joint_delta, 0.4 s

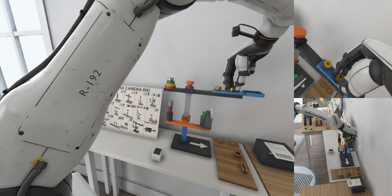R joints 22 30 63 12 79 -86, 745 -135 353, 3 2 -100, 83 55 3, 11, tips 13 48 176, 40 76 177, 14 85 177, -14 59 88, -30 57 80. Torso joints 472. Camera 74 -211 481, 72 62 -31, 65 -76 1

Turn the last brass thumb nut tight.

R500500500500500500489t511514497i494497499m497490497r500500499l500500500
